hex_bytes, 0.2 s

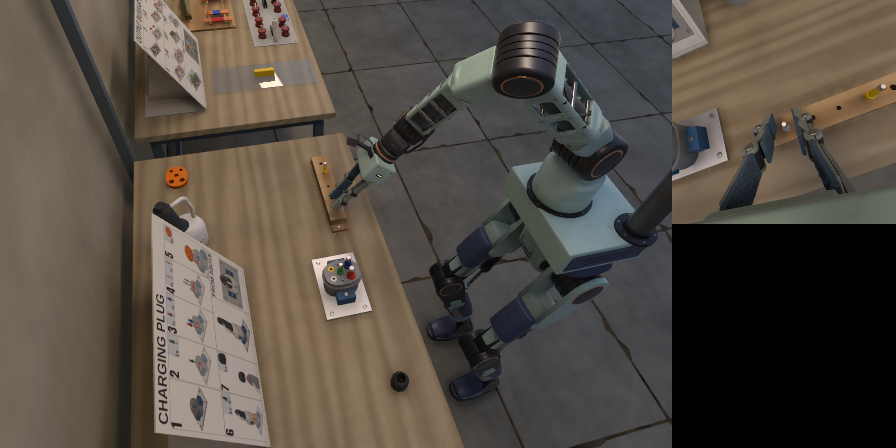R 43 919 792, -56 82 -7, -13 0 99, 26. Base. Camera 999, 3 79 61, 100 -4 0

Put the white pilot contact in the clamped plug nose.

7FE7FB8018088017F6FD7800800800
